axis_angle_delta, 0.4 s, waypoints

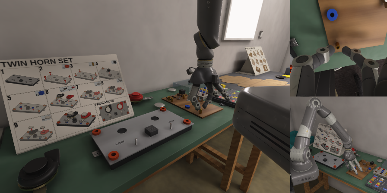R 476 58 54, 2 -8 -100, 28 -96 9, 16, tips 0 -22 176, 30 121 160, 0 18 178, -30 125 157. Camera -110 383 327, 93 -10 -36, -11 -99 0

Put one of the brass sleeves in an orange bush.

position: 0.0 0.0 -1.6; rotation: 0.44 -0.65 0.62 0.1; gripper: 1.7; thumb: 0.0 0.1 0.0; index: 0.0 0.3 -0.3; middle: 0.0 0.1 0.0
